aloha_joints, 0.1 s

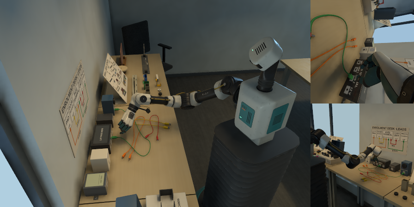R joints 29 44 81 73 -65 -93, 593 -466 91, 61 -22 -76, 34 94 0, 13, tips 15 27 124, 15 67 125, 7 43 74, -10 40 66, -22 39 59. Torso joints 305. Base. Camera 841 603 1048, -34 -75 -58, -91 42 -1
[0.499, 0.772, 1.406, 1.270, -1.135, -1.622, 0.14, 0.015, 0.027, 0.124, 0.015, 0.067, 0.125, 0.007, 0.043, 0.074, -0.010, 0.040, 0.066, -0.022, 0.039, 0.059, 0.305, 0.000, 0.000, 0.000]

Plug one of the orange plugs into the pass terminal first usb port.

[0.467, 0.776, 1.473, 1.220, -1.128, -1.487, 0.08, 0.015, 0.031, 0.124, 0.015, 0.063, 0.125, 0.007, 0.043, 0.074, -0.010, 0.040, 0.066, -0.021, 0.039, 0.059, 0.305, 0.000, 0.000, 0.000]
